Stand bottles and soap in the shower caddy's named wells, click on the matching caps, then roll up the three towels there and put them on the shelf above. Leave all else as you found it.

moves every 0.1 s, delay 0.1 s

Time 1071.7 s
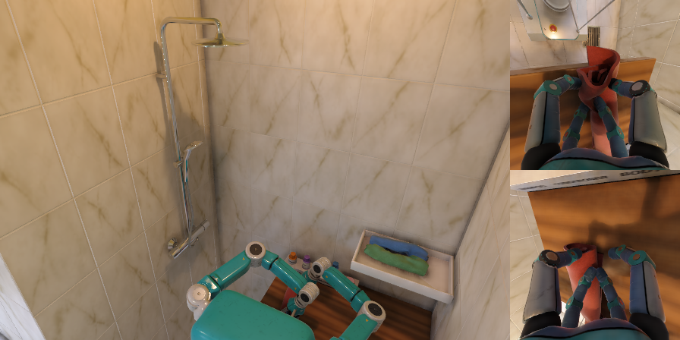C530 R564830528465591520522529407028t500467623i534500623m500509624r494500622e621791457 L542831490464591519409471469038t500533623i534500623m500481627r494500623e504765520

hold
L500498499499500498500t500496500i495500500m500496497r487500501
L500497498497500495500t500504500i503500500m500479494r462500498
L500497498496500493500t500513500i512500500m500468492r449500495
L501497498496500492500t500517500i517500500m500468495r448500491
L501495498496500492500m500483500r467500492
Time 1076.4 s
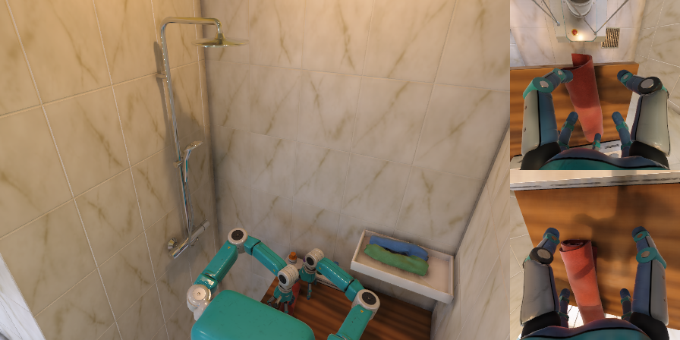C530 R565822527485598509526513404126t500429624i572500623m500573623r427500623e615779465 L529814492487599508404490472084t500549623i548500623m500451623r451500623e483756536

R492488495498498495500 L478492507500500501500
R491490493498497496500 L479493508500500501500
R490490492499497496500 L479493509
R490491492499497497500 L479494510500500501500
R489492491499497497500 L480495511
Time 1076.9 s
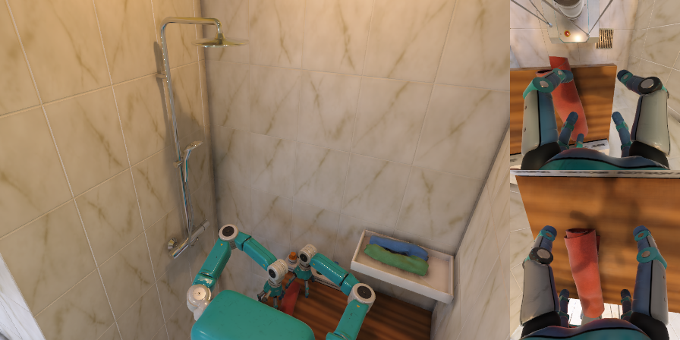C530 R561817524492600505532507405126t500427623i573500623m500573623r427500623e611775467 L518811497486599508405489473084t500549623i548500623m500451623r451500623e472755540

R489494491498497497500 L481495512501500501500e479495505
R489496490498497497500 L483495515
R489498490499498498500 L485496517501500501500
R489500489500498498500 L486498518
R489500489499497498500 L487498519501500501500
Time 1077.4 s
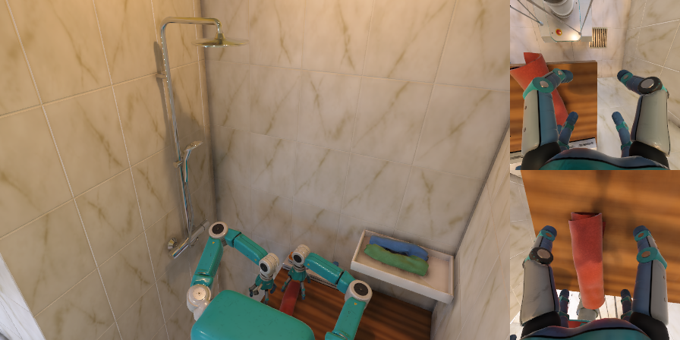C530 R555816519497600503536504407126t500427623i573500623m500573623r427500623e609773469 L509810505485598509405487472084t500549623i548500623m500451623r451500623e460754544

R489500489 L487498519501500501500
R489500489499498499500 L487498519501500501500
R490500489499497498500 L488499519
R490500490499497498500 L488499519500500501500
R491500492 L490498515
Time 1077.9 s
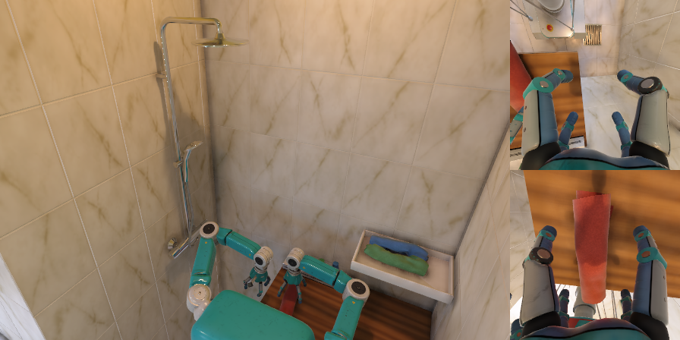C530 R549817513500600501541501409126t500427623i573500623m500573623r427500623e606772471 L503809516483598509405486472084t500549623i548500623m500451623r451500623e448756546

R494499494500499499500 L493498510501500501500
R497499496
hold
hold
hold
R499501498
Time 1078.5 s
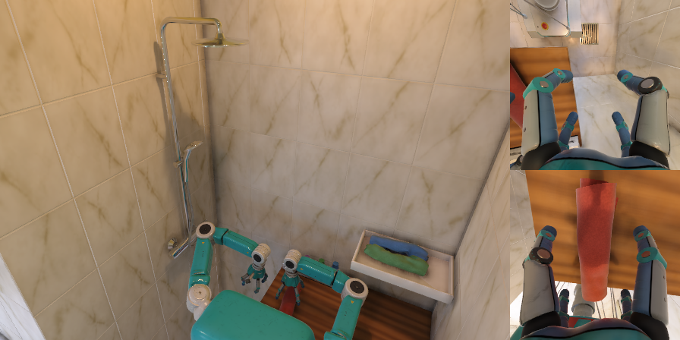C530 R548817512501600501542500409126t500427623i573500623m500573623r427500623e606772471 L501809519482598510405485472084t500549623i548500623m500451623r451500623e446756546

R498505497
R498510495
R497514494
R497515493
R497515494
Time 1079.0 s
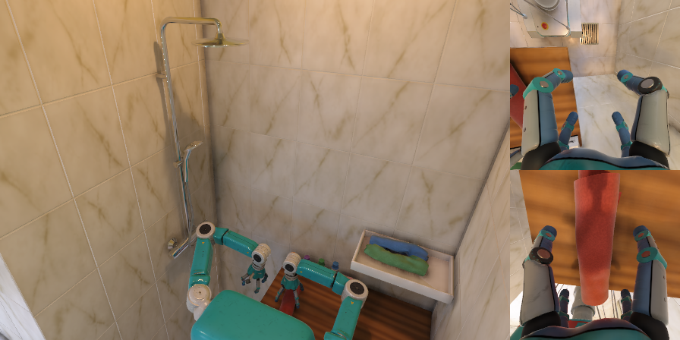C530 R547823510501600501542500409126t500427623i573500623m500573623r427500623e606776471 L501809519482598510405485472084t500549623i548500623m500451623r451500623e446756546

R498516496
R499517497
R499517497
R499515498
R499512498
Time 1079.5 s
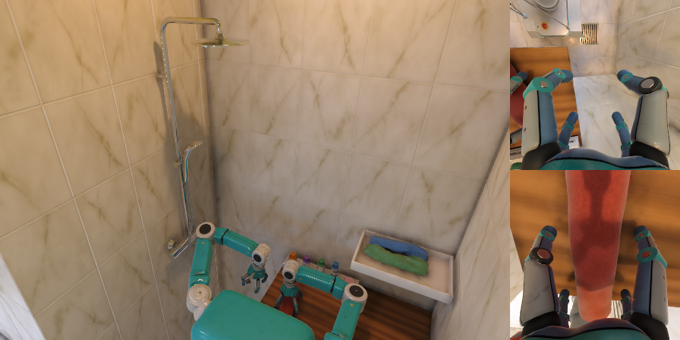C530 R546832508501600501542500409126t500427623i573500623m500573623r427500623e607781471 L501809519482598510405485472084t500549623i548500623m500451623r451500623e446756546

R499508499
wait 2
R500499499
hold
Rt500505500i496500500m500496500r505500500
Rt500513500i488500500m500488500r512500500
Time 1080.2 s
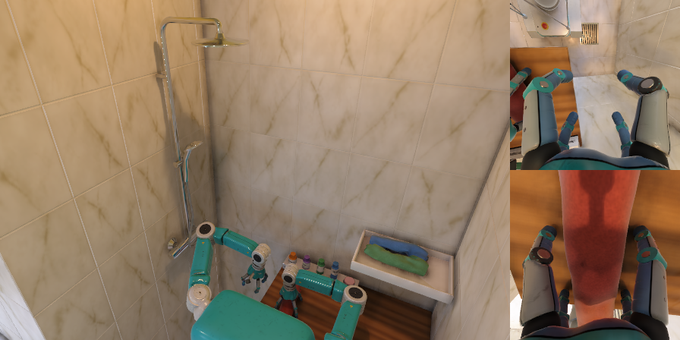C530 R546836508501600501542500409126t500429623i572500623m500572623r428500624e607783470 L501809519482598510405485472084t500549623i548500623m500451623r451500623e446756546

Ri488500500
Rt500510499i489500499m500490499r510500499
Rt500506500i489500500m500489500r510500500
Rt500505500i489500500m500489500r511500500
Rt500504500i488500500m500488500r512500500
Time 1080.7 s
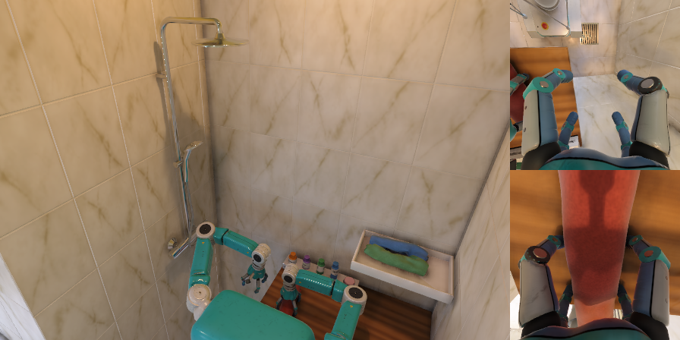C530 R546836508501600501542500409094t500445623i551500623m500552623r448500623e607783470 L501809519482598510405485472084t500549623i548500623m500451623r451500623e446756546

Rt500505500i488500500m500489500r511500500
Rt500507500i488500500m500488500r511500500
Rt500508500i494500500m500489500r511500500
Rt500509500i495500500m500495500r505500500
Rt500509500i496500500m500496500r505500500
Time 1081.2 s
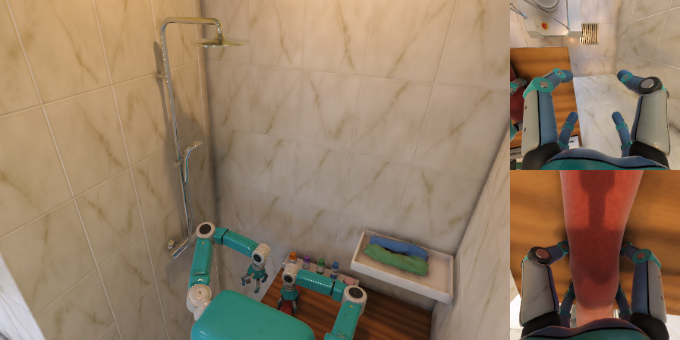C530 R546836508501600501542500409071t500454623i540500623m500539623r461500623e607783470 L501809519482598510405485472084t500549623i548500623m500451623r451500623e446756546

Rt500503500i498500500r502500500
Rt500503500i492500499m500491499r509500499
Rt500507499i486500497m500485497r515500497
Rt500510498i483500496m500483496r517500496
Rt500510498i486500496m500486496r514500496
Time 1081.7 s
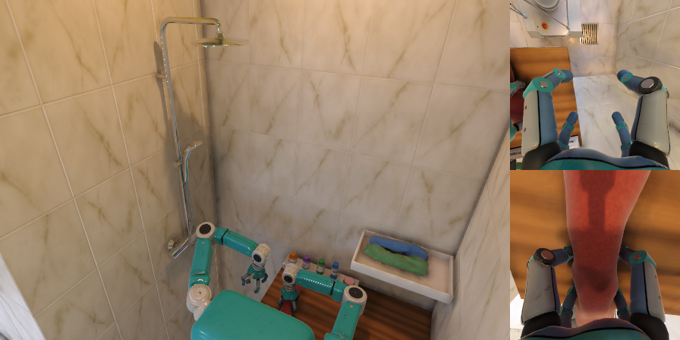C530 R546836508501600501542500409049t500464622i528500621m500527621r473500621e607783470 L501809519482598510405485472084t500549623i548500623m500451623r451500623e446756546

Rt500506499i493500499m500492499r507500499
Rt500502500m500497500r503500500
Rt500500501i501500502m500498501r501500501
Rm500499501r501500501
Rt500500501i502500502r500500501
Ri501500501
hold
hold
Rm500499500
Ri501500501
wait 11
R500495499
R500490499
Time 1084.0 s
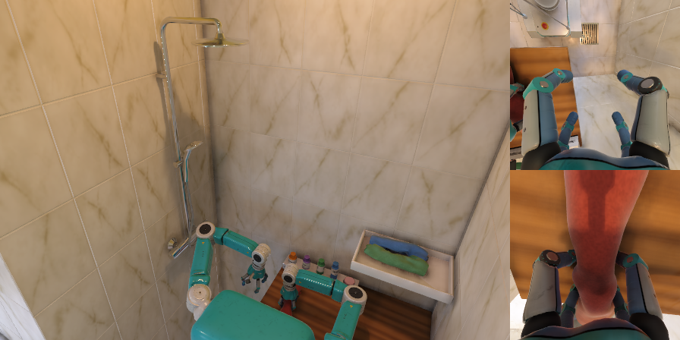C530 R546835508501600501542500409043t500468623i524500623m500525623r475500622e607782470 L501809519482598510405485472084t500549623i548500623m500451623r451500623e446756546

R500484499500501500500
R501478499
R502476498500501500500
R503477498500502500500
R505477497500504500500
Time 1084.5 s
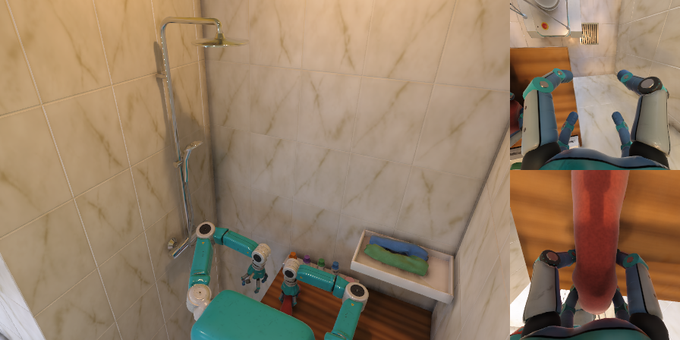C530 R547825508501600501540500408043t500468623i525500623m500524623r476500622e607777470 L501809519482598510405485472084t500549623i548500623m500451623r451500623e446756546

R506478496501507500500
R507478496502508499500
R508478496501508499500
R507478495501507499500
R508478495501507499500
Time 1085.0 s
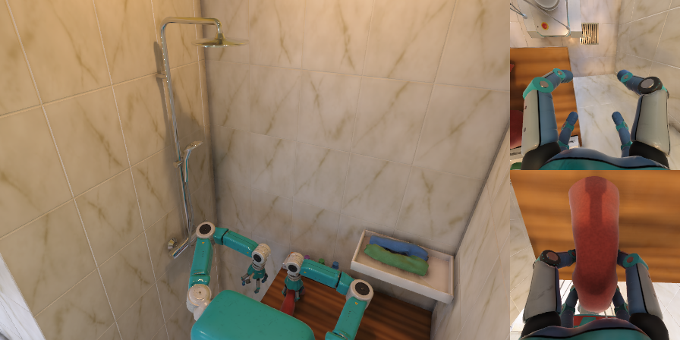C530 R551812506502600503526502404042t500468623i525500623m500524623r476500622e610770468 L501809519482598510405485472084t500549623i548500623m500451623r451500623e446756546

R508479495501508499500
R508479496502508500500
R506483497501506500500
R504488497501504500500
hold
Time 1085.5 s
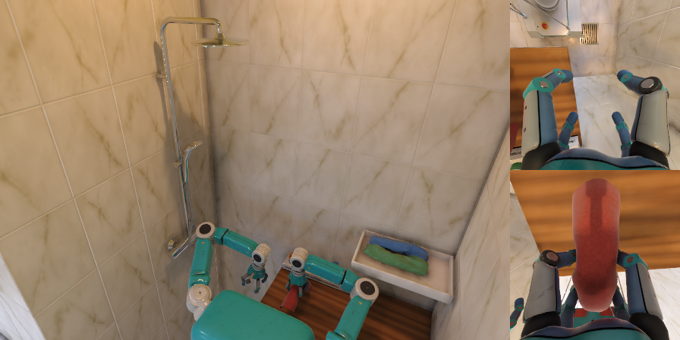C530 R554805504503600505516504401042t500468623i525500623m500524623r476500622e613764465 L501809519482598510405485472084t500549623i548500623m500451623r451500623e446756546

R500497499
hold
hold
hold
hold
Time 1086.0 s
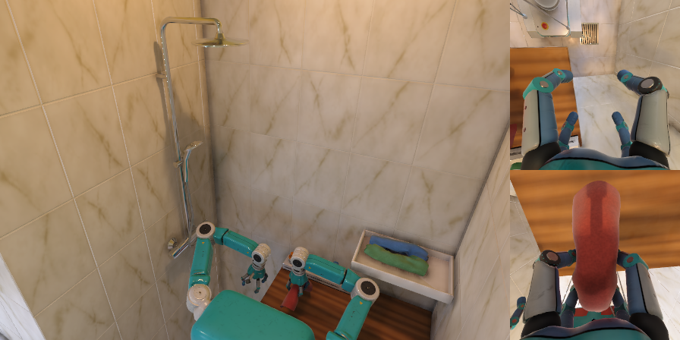C530 R555804504503600505515505401042t500468623i525500623m500524623r476500622e613764465 L501809519482598510405485472084t500549623i548500623m500451623r451500623e446756546

hold
hold
hold
hold
hold
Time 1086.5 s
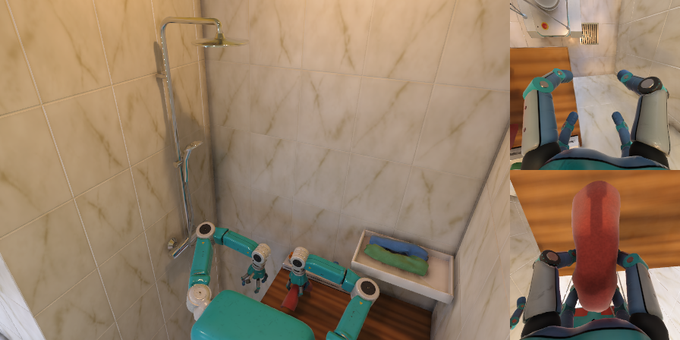C530 R555804504503600505515505401042t500468623i525500623m500524623r476500622e613764465 L501809519482598510405485472084t500549623i548500623m500451623r451500623e446756546

hold
hold
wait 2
R500497499
R503493496501502499500e504491495
R506487493502505499500e507481490
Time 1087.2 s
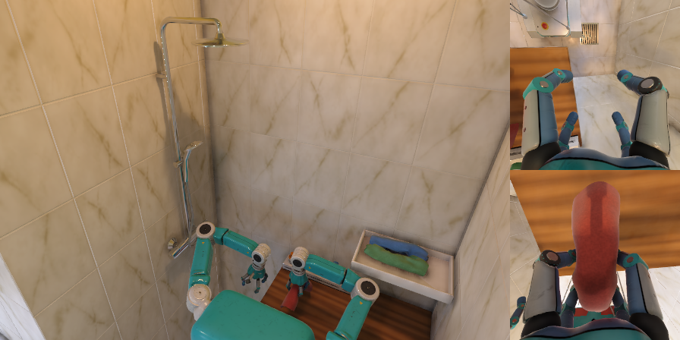C530 R555803504503600506514505401042t500468623i525500623m500524623r476500622e614763464 L501809519482598510405485472084t500549623i548500623m500451623r451500623e446756546

R510479488503509500500e511479485
R513473484504511500500 L499499499
R515471483505512499500
R515469483505512499500
R516470483505513499500
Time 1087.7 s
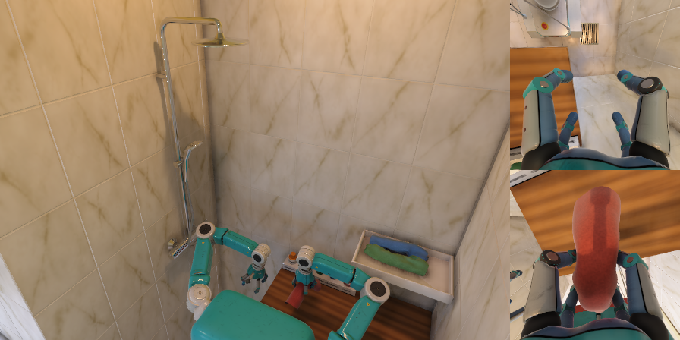C530 R562790496506599513495513401042t500468623i525500623m500524623r476500622e620752455 L501809519482598510405485472084t500549623i548500623m500451623r451500623e446756546

R516470483505513499500e510476475
R515470483505512499500e508471471
R515470483505512499500e508476472
R516470484505512500500e507483475
R517470485505512500500
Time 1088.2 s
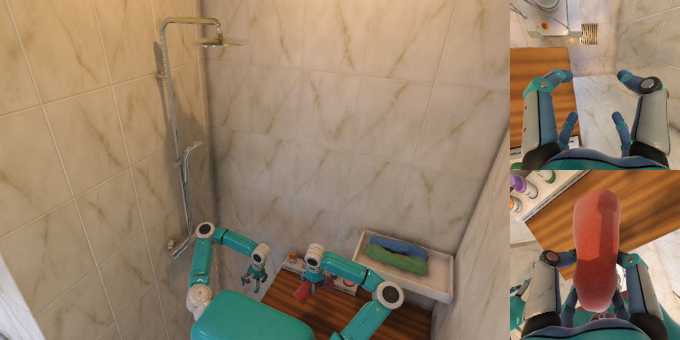C530 R571774488511597521472523407042t500468623i525500623m500523623r476500622e624740440 L501809519482598510405486472084t500549623i548500623m500451623r451500623e446756546

R518471485505512500500
R518471485506511501500e507486470
R519471486507511501500e505484465
R519471486507511501500e504488468
R519471486506511501500e504493473
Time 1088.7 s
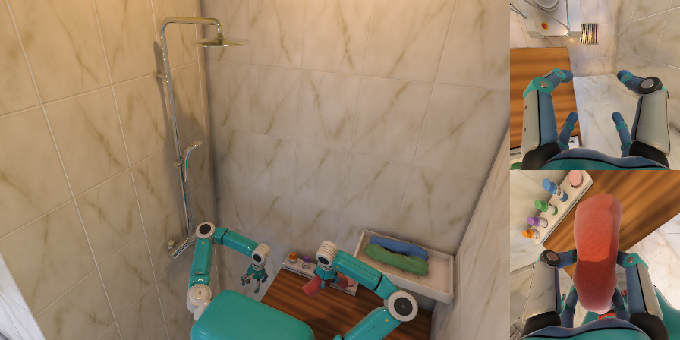C530 R581759480515594529453533418042t500468623i525500623m500523623r476500622e627733424 L501809519482598510405485472084t500549623i548500623m500451623r451500623e446756546

R520471487506511501500 L500498500
R519471487507511502500
R519471486507511502500e501494474
R519471486507511501500e499491472
R520471486507511501500
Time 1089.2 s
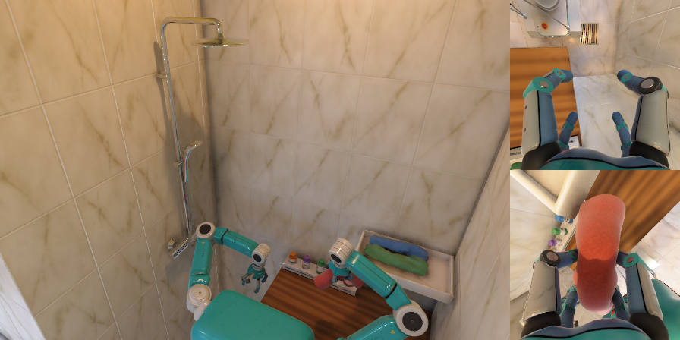C530 R592744473519591537437540434042t500468623i525500623m500523623r476500622e628730410 L501809519482598510405485472084t500549623i548500623m500451623r451500623e446756546

R520471487507511501500
R521472488507512501500e497495479
R523473490506511501500e497495480
R526475492506510502500
R530480497506509502500
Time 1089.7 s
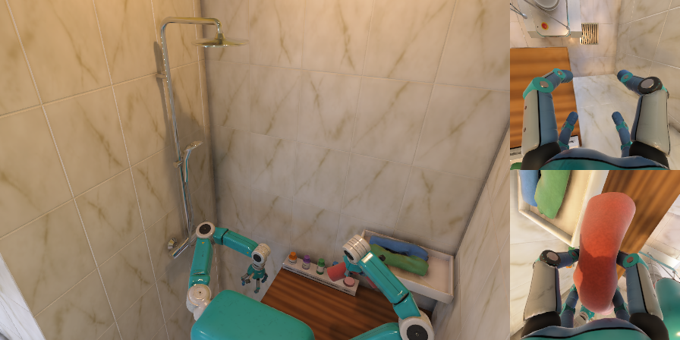C530 R604730467524587544424545454042t500468623i525500623m500523623r476500622e627728400 L501809519482598510405486472084t500549623i548500623m500451623r451500623e446756546

R532484501505508502500
R533486503504507502500
R534488504504507502500
R535489505504507502500
R534490506504507502500
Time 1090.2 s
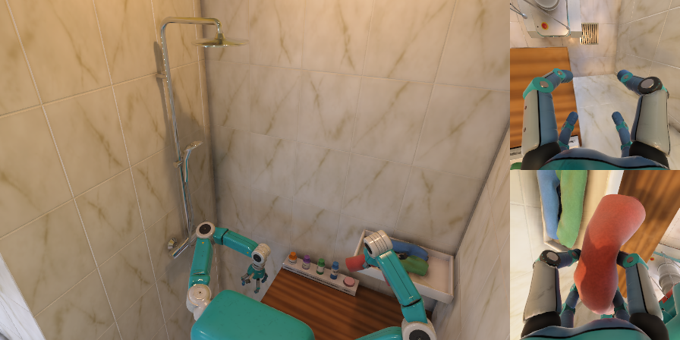C530 R623724468527584547416544468042t500468623i525500623m500523623r476500622e629731399 L501809519482598510405485472084t500549623i548500623m500451623r451500623e446756546

R533492509503507503500
R533494512501506504500
R533499515497505505500
R531503518494504505500e496495521
R529505520493504505500e492491523
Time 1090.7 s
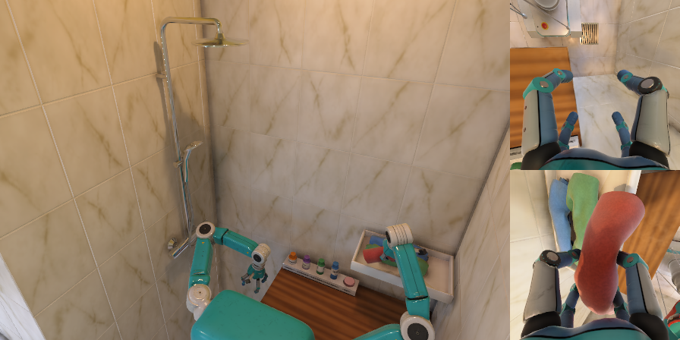C530 R641723475524587542410536476042t500468623i525500623m500523623r476500622e629730406 L501809519482598510405485472084t500549623i548500623m500451623r451500623e446756546

R527505519493504505500e490490525
R522504515494503504500e492493523
R515503511496502503500e494495517
R507501505e496497508
hold
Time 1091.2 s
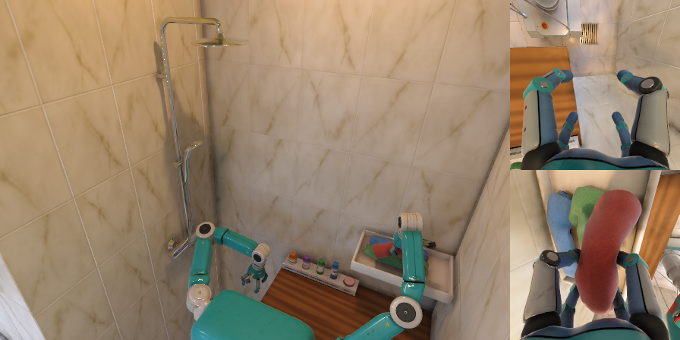C530 R651726482519593533406527477042t500468623i525500623m500523623r476500622e625726416 L501809519482598510405485472084t500549623i548500623m500451623r451500623e446756546

hold
hold
hold
hold
hold
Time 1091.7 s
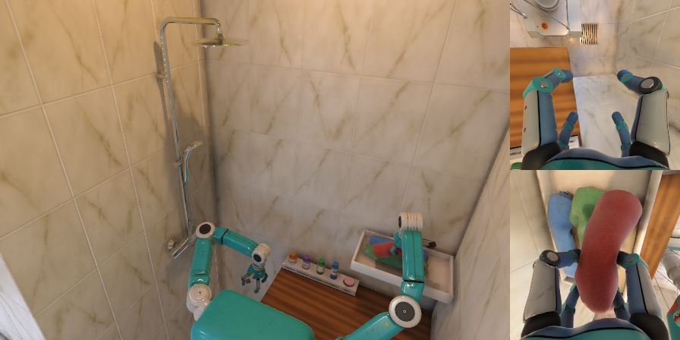C530 R651726482519592533407527477042t500468623i525500623m500523623r476500622e625726416 L501809519482598510405485472084t500549623i548500623m500451623r451500623e446756546

hold
R500499499
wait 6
R501499499
R503500498499500501500
R505502497
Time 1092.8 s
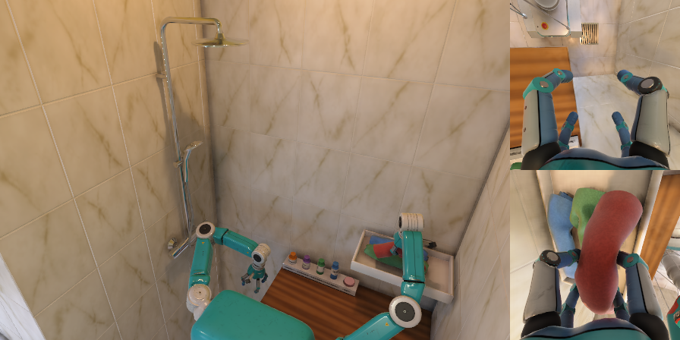C530 R652726482519593533406527477042t500468623i525500623m500523623r476500622e625726416 L501809519482598510405485472084t500549623i548500623m500451623r451500623e446756546

R507504497499500501500
R508504497
R508504497499500500500
R507506497498500500500
R506507497498500501500
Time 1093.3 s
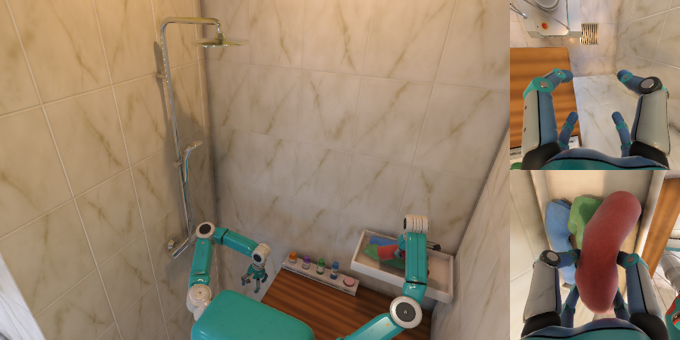C530 R656729481518594531406525477042t500468623i525500623m500523623r476500622e626728416 L501809519482598510405485472084t500549623i548500623m500451623r451500623e446756546

R503508498
R500508499499500501500
R498508500
R497509500499500500500
R497509500499500500500
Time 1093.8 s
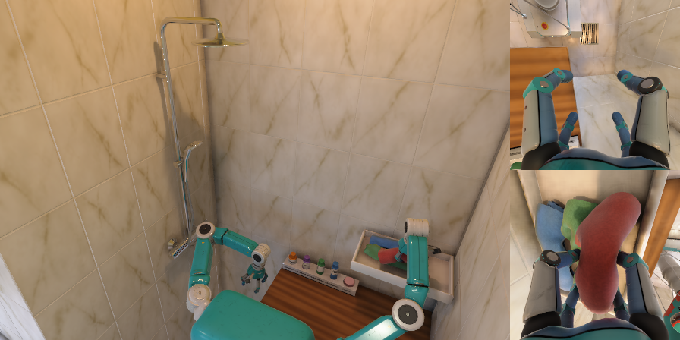C530 R656735481517594528406524476042t500468623i525500623m500523623r476500622e628730414 L501809519482598510405485472084t500549623i548500623m500451623r451500623e446756546

R496508500499500501500
R496506500499500501500
R497504500
hold
hold
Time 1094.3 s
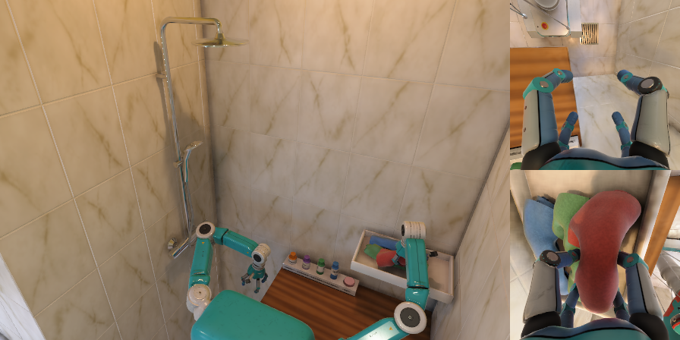C530 R655738481516595527406522476042t500468623i525500623m500523623r476500622e629732413 L501809519482598510405485472084t500549623i548500623m500451623r451500623e446756546

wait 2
R500496499
R500494498
R499491498499500500500
R498489497
R498488496499500501500
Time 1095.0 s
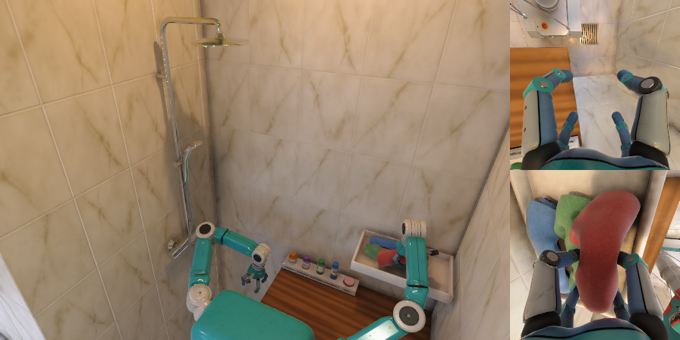C530 R655735481515595526406522476042t500468623i525500623m500523623r476500622e628730415 L501809519482598510405485472084t500549623i548500623m500451623r451500623e446756546

R498488495499500501500e494492502
R497490494e495491500
R496491493498500500500e495493498
R496492491498500501500e495494498
R496493491498500501500e496495496
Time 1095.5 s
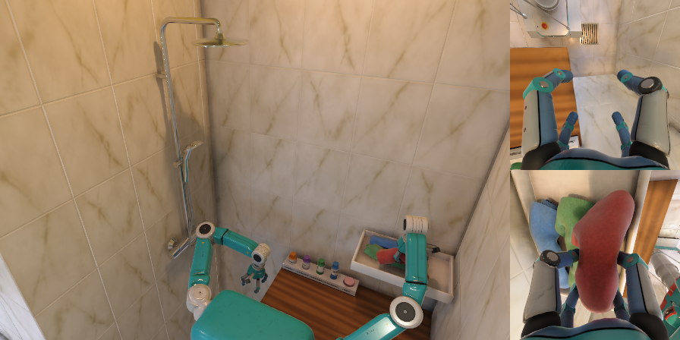C530 R653731478514596524405520475042t500468623i525500623m500523623r476500622e625727415 L501809519482598510405485472084t500549623i548500623m500451623r451500623e446756546

R496497490498500501500e499497493
R495500490e501498491
R496501492499500501500e501500491
R497500494e500499494
hold
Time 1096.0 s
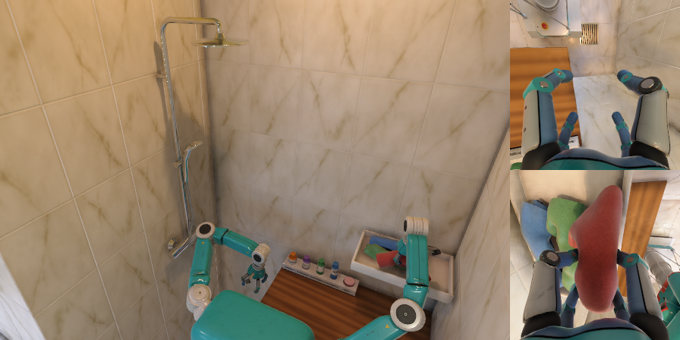C530 R651731474512597522405518474042t500468623i525500623m500523623r476500622e625725411 L501809519482598510405485472084t500549623i548500623m500451623r451500623e446756546

hold
hold
R499499499
hold
hold
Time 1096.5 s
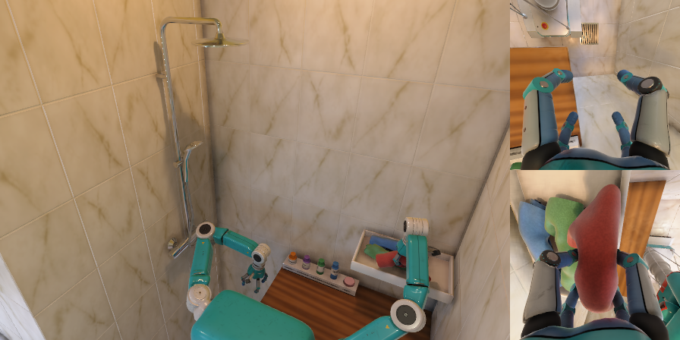C530 R651731474512597522405518474042t500468623i525500623m500523623r476500622e625726410 L501809519482598510405485472084t500549623i548500623m500451623r451500623e446756546

hold
hold
hold
hold
hold
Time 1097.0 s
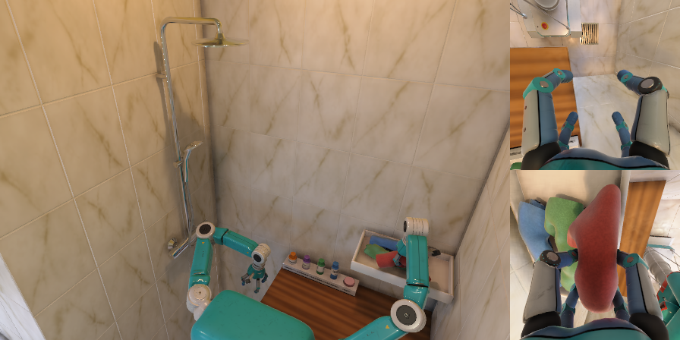C530 R651731474512597522405518474042t500468623i525500623m500523623r476500622e625726410 L501809519482598510405485472084t500549623i548500623m500451623r451500623e446756546

R499496499
R499493498501500499500
R497489497503500498500e496494493
R497487496505500497500e496493490
R496486495505500497500
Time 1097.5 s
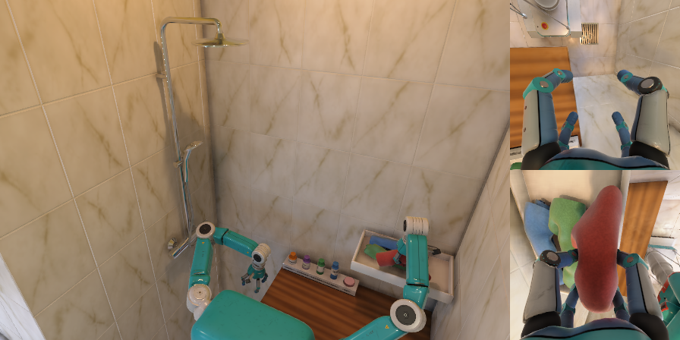C530 R650727473515595527406522475042t500468623i525500623m500523623r476500622e624724408 L501809519482598510405485472084t500549623i548500623m500451623r451500623e446756546

R496487495504500498500
R496489493504501498500
R494491491503500498500
R493493489503500499500
R492495489502500499500
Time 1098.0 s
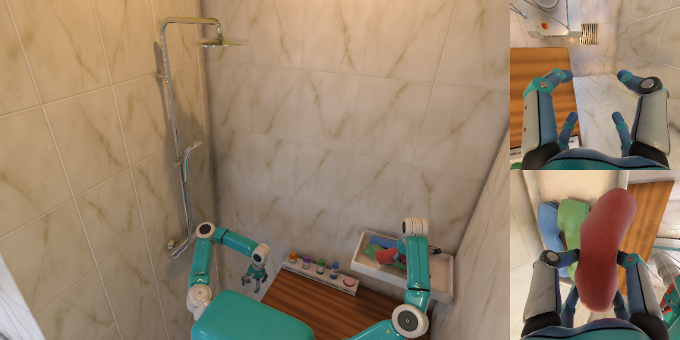C530 R648723470518593532406526477042t500468623i525500623m500523623r476500622e624723403 L501809519482598510405485472084t500549623i548500623m500451623r451500623e446756546

R492496489502500499500
R492496489
R494496491501500500500
R496497494501500500500
R498498496
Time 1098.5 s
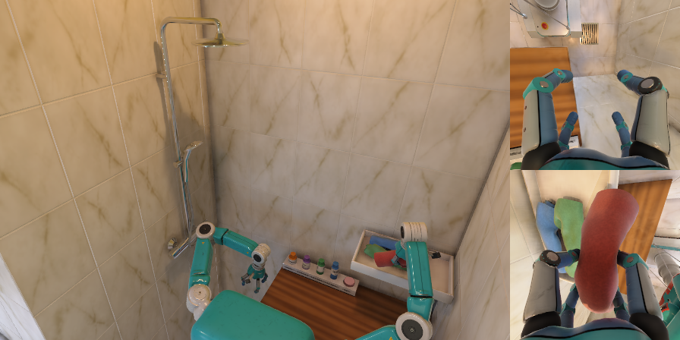C530 R645722465519592534406528478042t500468623i525500623m500523623r476500622e624724398 L501809519482598510405485472084t500549623i548500623m500451623r451500623e446756546

hold
hold
hold
hold
hold
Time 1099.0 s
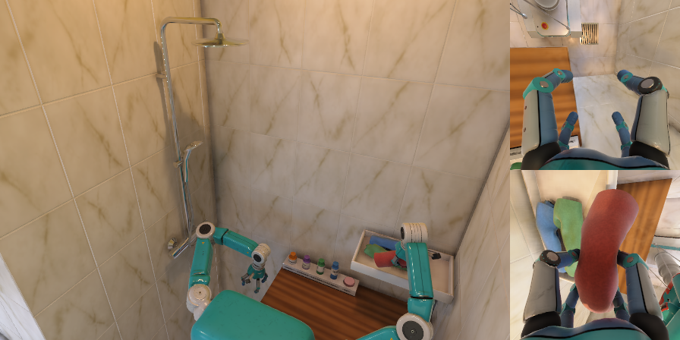C530 R645722465519592534406528478042t500468623i525500623m500523623r476500622e624724398 L501809519482598510405485472084t500549623i548500623m500451623r451500623e446756546

hold
hold
hold
hold
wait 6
R499500499
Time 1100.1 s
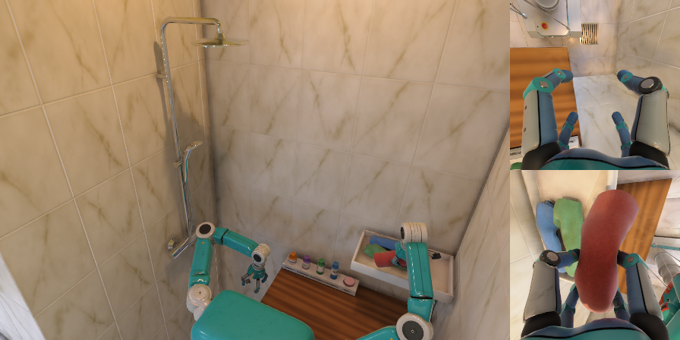C530 R645722465519592534406528478042t500468623i525500623m500523623r476500622e624724398 L501809519482598510405485472084t500549623i548500623m500451623r451500623e446756546

R500502498
R500505496499500500500
R501507495
R501508494499500501500
R501508495499500501500
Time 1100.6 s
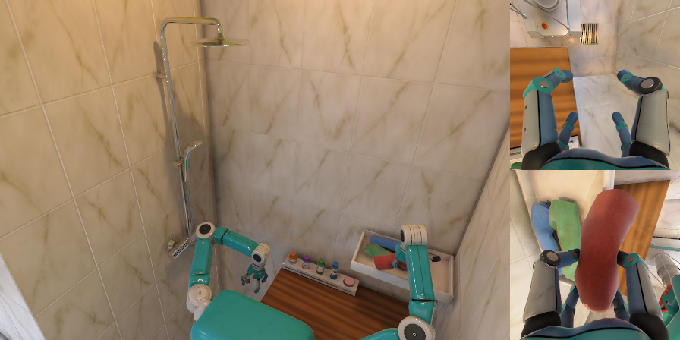C530 R645725463519593533406527478042t500468623i525500623m500523623r476500622e626727396 L501809519482598510405485472084t500549623i548500623m500451623r451500623e446756546

R500508496498500501500
R501509497
R501509498499500501500
R502509499498500501500
R502508500
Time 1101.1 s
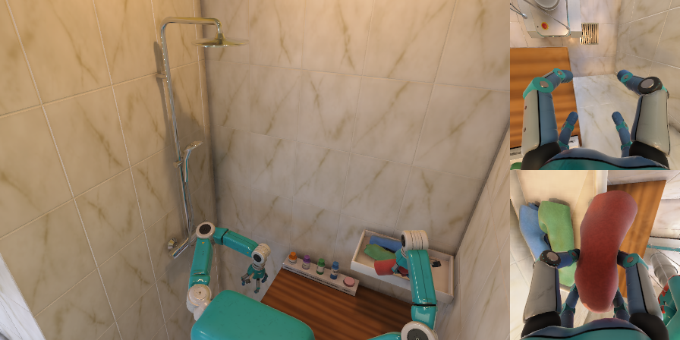C530 R646731462517594530406525477042t500468623i525500623m500523623r476500622e627729394 L501809519482598510405485472084t500549623i548500623m500451623r451500623e446756546

R501508502498500501500
R502508503
R502507505499500501500
R502506506
R501506507499500500500
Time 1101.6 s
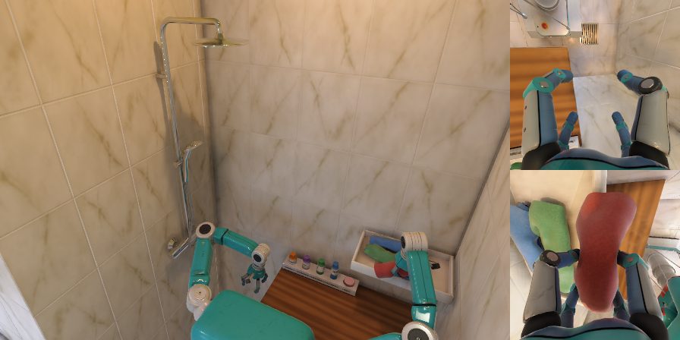C530 R647736465516595528406523476042t500468623i525500623m500523623r476500622e628730395 L501809519482598510405485472084t500549623i548500623m500451623r451500623e446756546

R502505507498500501500
R502505507
R502505508499500501500
R502504508
R502503509499500500500
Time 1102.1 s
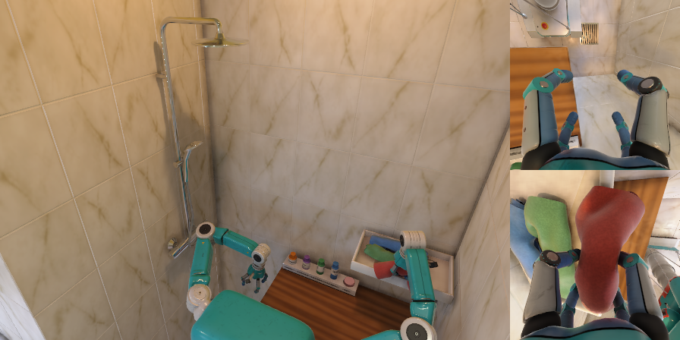C530 R648739469514596525405521476042t500468623i525500623m500523623r476500622e629730399 L501809519482598510405485472084t500549623i548500623m500451623r451500623e446756546

R502502509499500500500
R502502509499500501500e497495508
R502502508499500501500
R501501506499500500500
R501501504
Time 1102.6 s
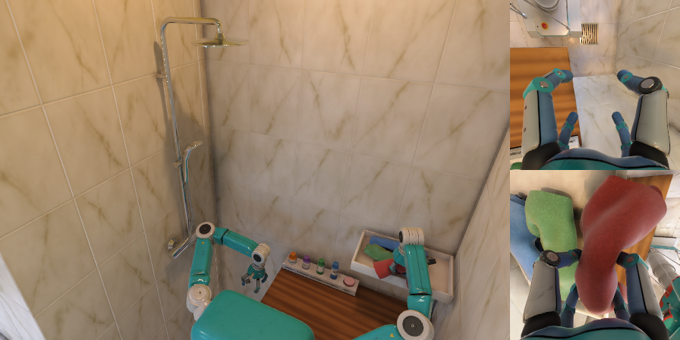C530 R650741474513596523405519475042t500468623i525500623m500523623r476500622e628729403 L501809519482598510405485472084t500549623i548500623m500451623r451500623e446756546

hold
R500499500
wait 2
R500498500
R500498502
R501498504
